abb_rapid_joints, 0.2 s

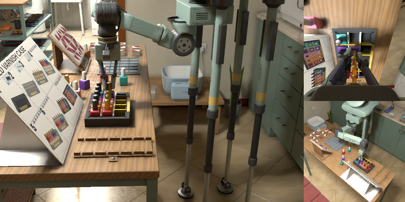R joints 3 112 -81 88 -68 99 9, 605 372 95, 1 1 -100, -98 18 0, 15. Torso joints 573. Base. Camera 737 1594 562, -21 -89 -40, -97 23 1
MoveAbsJ [2.9,111.9,-81.1,87.6,-68.5,98.7,8.7], vmax, fine, tool0;
g_MoveTo 14.6;
Set_torso [572.7];
Set_base [0.0,0.0,0.0];

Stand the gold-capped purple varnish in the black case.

MoveAbsJ [3.1,111.1,-81.8,88.6,-69.2,97.7,9.1], vmax, fine, tool0;
g_MoveTo 7.1;
